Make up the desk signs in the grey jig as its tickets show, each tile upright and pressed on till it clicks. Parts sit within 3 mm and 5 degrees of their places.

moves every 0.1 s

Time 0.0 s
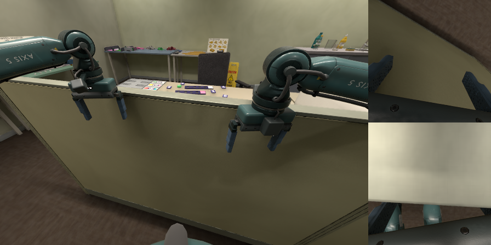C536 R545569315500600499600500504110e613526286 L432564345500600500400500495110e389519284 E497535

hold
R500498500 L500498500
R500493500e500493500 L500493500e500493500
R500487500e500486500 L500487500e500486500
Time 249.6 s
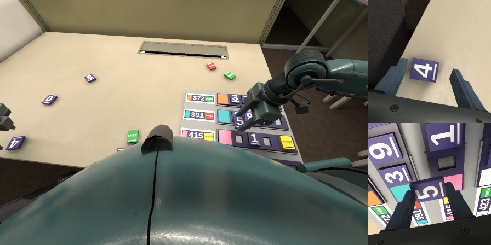C558 R546596311474596502491500400048e628536271 L345603298453588494487500599068e364538228 E492558

R551501481500501499500
R548503480e507500436
R543505481499501499500e502502443 Le500502500
R531508485e499501460
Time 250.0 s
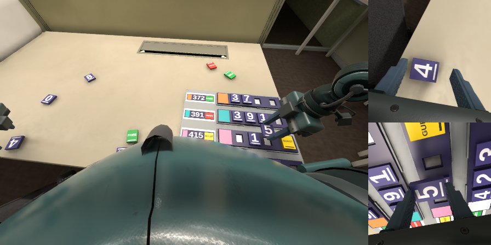C558 R570597302474597503489500401048e632535243 L345602298453588494487500599068e364538228 E492558

R518510491e499499477
R509507496 Le499498501
R503502499
hold
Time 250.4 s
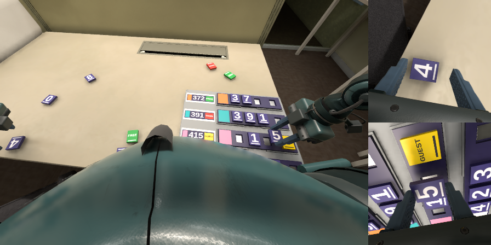C558 R575600299474597502489500401048e632535237 L345603298453588494487500599068e364538228 E492558

hold
R496506500
R492512499500501500500
R493514498
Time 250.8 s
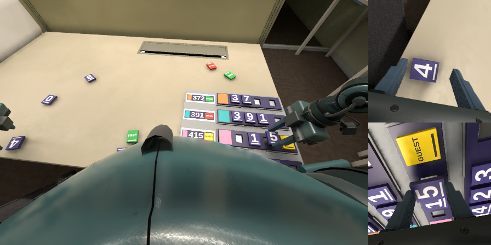C558 R573603299475597502489499401048e632535239 L345603298453588494487500599068e364538228 E492558

R496512499e501503505
R499508500
R500505500
R501505500
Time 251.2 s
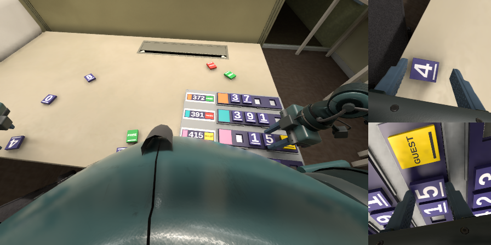C558 R572606299475597503489500401048e632535240 L345602298453588494487500599068e364537228 E492558

R501509499499501500500
R501514499498501499500
R501517498498500499500
R501517498
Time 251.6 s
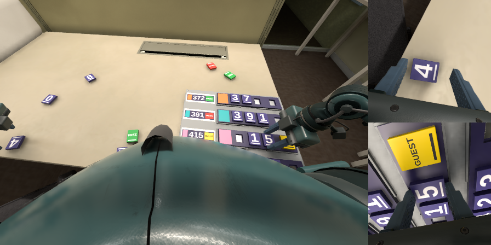C558 R573607299474597503488500401048e632535241 L345603298453588494487500599068e364538228 E492558

hold
hold
hold
R501509499
R500502500499500499500
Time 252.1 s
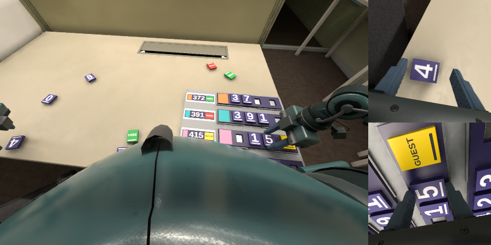C558 R573606299474597503488500401048e632535241 L345603298453588494487500599068e364538228 E492558

R500499500
R500498500
R500497500 L500500500
R500498500500500500500
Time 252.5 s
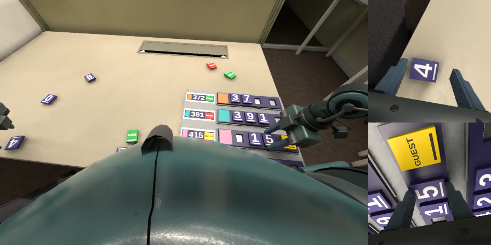C558 R573606299475597502488499401048e632534241 L345602298453588494487500599068e364537228 E492558

hold
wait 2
R500500500
R500502500500500500510
hold
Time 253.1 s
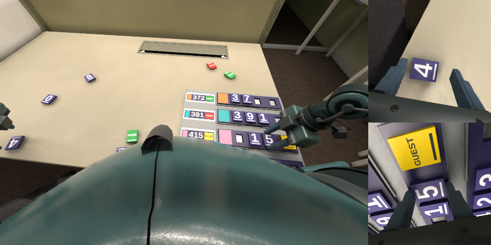C558 R572606299475597502488499401052e632534241 L345602298453588494487500599068e364538228 E492558

hold
hold
R500499500
R500492501
R497483502
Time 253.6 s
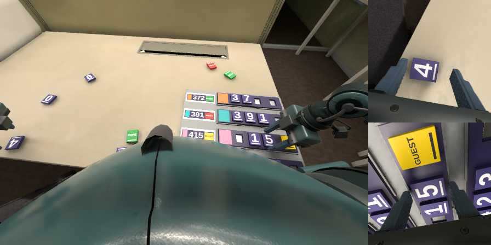C558 R573605299475597502488499401058e632534241 L345602298453588494487500599068e364538228 E492558

R485479509501499499500
R471480517501498498500
R460486522500497498500
R454493523500497497500
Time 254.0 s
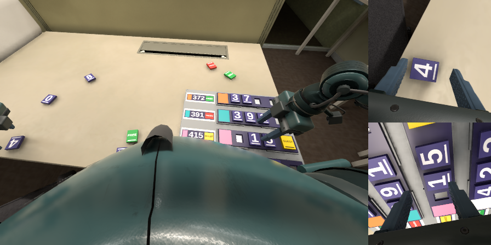C558 R561597305477597502491500400058e632536256 L345602298453588494487500599068e364538228 E492558

R451498522500497497500e481499577
R449499520500497497500e473496575
R448500518501497497500e465496569
R448500516501497497500e459498563
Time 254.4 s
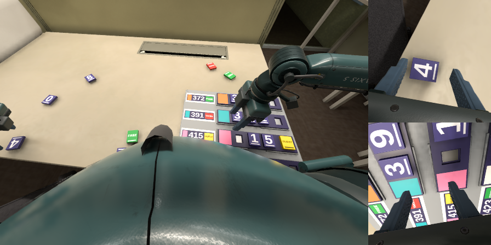C558 R539597314482598502495501400058e620535289 L345603298453588494487500599068e364538228 E492558

R447499513500497497500e453498557
R446500510500497497500e449499551
R445500506501496498500e447498543
R445500503501496498500e442499537
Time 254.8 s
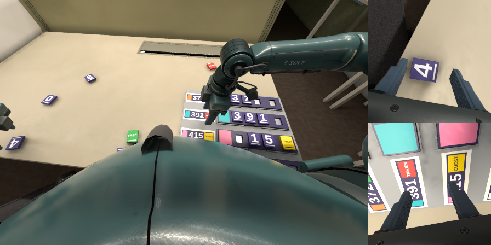C558 R519597318487599501499501400058e597534311 L345603298453588494487500599068e364538228 E492558

R446500501500496497500e440499531
R446501498500497497500e440499525
R445500494500497497500e439499518
R446500492500496497500e440500513
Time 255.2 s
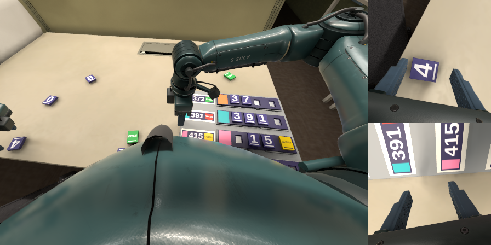C558 R492598318492600500505501400058e571534322 L345604298453588494487500599068e364538228 E492558

R447500489500496497500e439500507
R447499486500497498500
R448501484501497498500
R449503482501497498500
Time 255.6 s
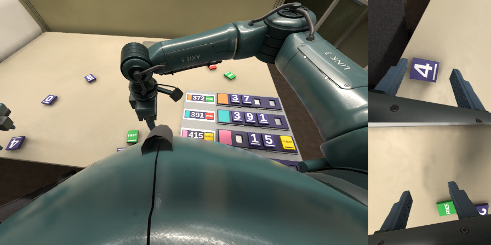C558 R472597313496600500509500400058e545534324 L345603298453588494487500599068e364538228 E492558

R453508481500497498500
R460512482500497498500
R473515488
R486516494500499500500
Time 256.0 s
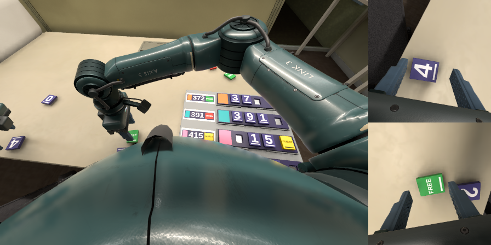C558 R452602305500600500514500401058e525537318 L345603298453588494487500599068e364538228 E492558

R495510498
R499504499
hold
hold
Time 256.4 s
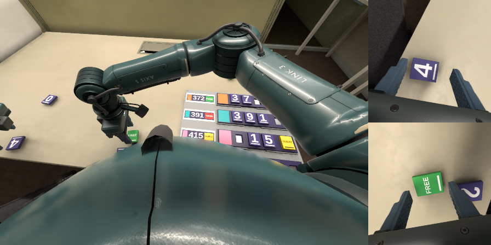C558 R451604304500600500514500401058e524539318 L345603298453588494487500599068e364538228 E492558

R501506500500501500500
R501513500500502500500
R501515501500502500500
R501513501
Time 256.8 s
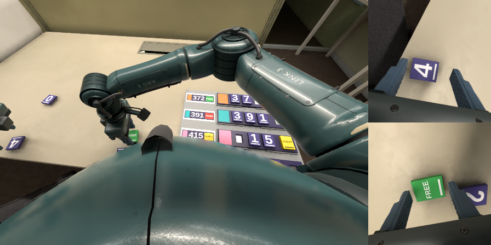C558 R451609304500600500512500401058e524541318 L345603298453588494487500599068e364538228 E492558

R500509500500501500500
R499505500
R500502500
hold
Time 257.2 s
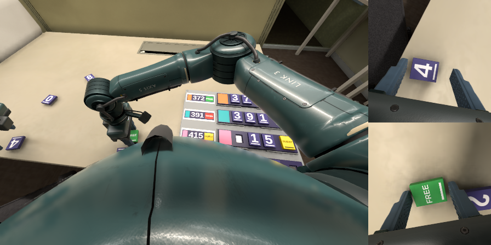C558 R451611305500600500511500401058e523542317 L345603298453588494487500599068e364538228 E492558

R500500500500500500460
R500500500500500500460
R500500500500500500460
R500500500500500500490
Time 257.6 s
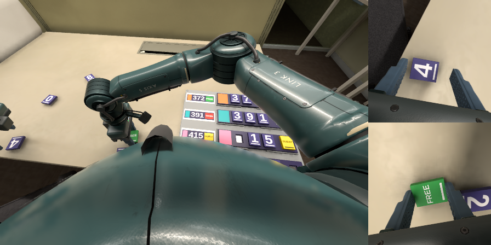C558 R451611304500600500511500401048e523542317 L345603298453588494487500599068e364538228 E492558

R500499500500500500490
R500492500500500500490
R502483501
R512474503
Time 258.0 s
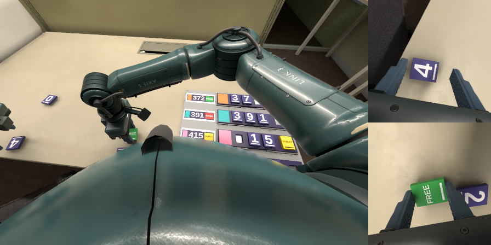C558 R452606305500600500511500401048e524540318 L345603298453588494487500599068e364538228 E492558

R523470506500501500500
R536475510500502500500
R546485513499502499500
R551493514499502499500
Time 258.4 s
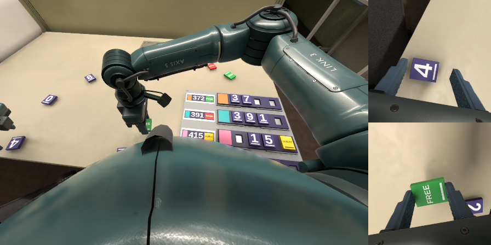C558 R469597309500600500508500400048e539534323 L345603298453588494487500599068e364538228 E492558

R552497514500502500500
R552500514500502500500
R552501514500502499500
R551500515500503499500
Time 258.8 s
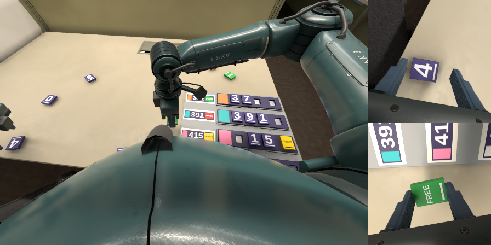C558 R491597315499600500505500400048e563533324 L345603298453588494487500599068e364538228 E492558

R551500515
R552500514500502499500
R552500514500503499500e549496482
R552500514e548495478
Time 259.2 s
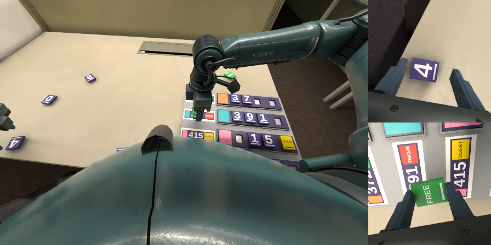C558 R514596322500600500501500400048e585532318 L345603298453588494487500599068e364537228 E492558

R552500515500502500500
R552500515500503500500
R551500514
R551500514500502499500
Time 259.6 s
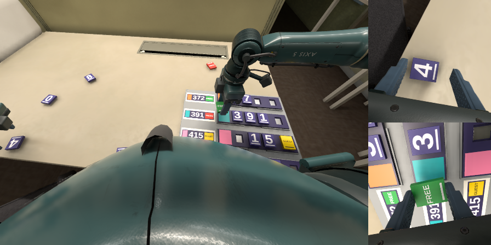C558 R537596328499600500499500400048e605532305 L345603298453588494487500599068e364538228 E492558

R552500515500503499500
R552500515
R551500515500502500500
R551500515500503499500e521500471
